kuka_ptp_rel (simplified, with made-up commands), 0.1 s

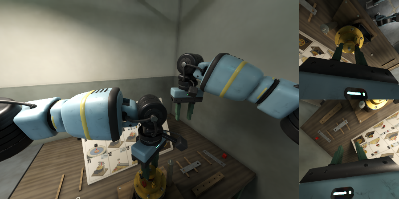R joints 138 18 -87 60 -79 106 -141, 608 -139 251, 1 1 -100, -9 100 1, 38. L joints 135 13 -93 94 -74 89 -46, 463 -3 143, 0 0 -100, -80 60 0, 36. Torso joints 377. Base. Camera 218 0 471, 94 0 -34, 0 -100 0

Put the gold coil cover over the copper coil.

L: PTP_REL {A1 -0.25, A2 0.02, A3 -0.16, A4 0.16, A5 -0.26, A6 -0.23, A7 0.10}
L: GRIP(29.8)
